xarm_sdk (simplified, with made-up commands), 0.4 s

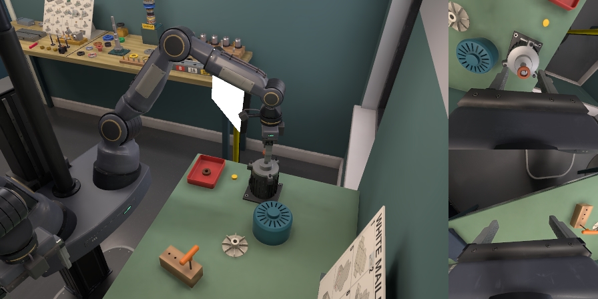R 318 -289 1082, 0 0 -100, 0 100 0, 110. L 495 426 1018, 0 0 -100, -47 88 0, 62. Camera 841 -414 1751, -41 66 -63, 85 52 0
right.set_servo_cartesian([317.5, -289.1, 1081.8, -180.0, -0.1, 180.0])
right.set_gripper_position(850)
left.set_servo_cartesian([494.6, 426.0, 1018.0, -179.8, 0.0, -151.8])
left.set_gripper_position(483)

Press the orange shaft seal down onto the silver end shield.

right.set_servo_cartesian([317.8, -289.1, 1081.7, -180.0, -0.1, 180.0])
left.set_servo_cartesian([494.7, 426.0, 1020.0, -179.9, 0.4, -151.8])
left.set_gripper_position(174)
